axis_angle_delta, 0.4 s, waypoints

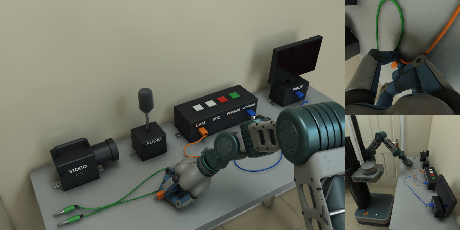R 496 269 12, 34 53 -77, -94 14 -32, 3, tips 0 -23 160, -16 0 129, 0 -1 147, 22 0 96. Base. Camera -98 526 785, 72 -34 -60, -44 -90 -2

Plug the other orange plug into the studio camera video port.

position: 0.0 0.1 -0.3; rotation: -0.25 0.81 0.52 0.2; gripper: 0.0; thumb: 0.0 1.4 -0.6; index: -0.3 0.0 -0.2; middle: 0.0 -1.6 -1.4; ring: 0.1 0.0 0.2
base: 0.0 0.0 0.0
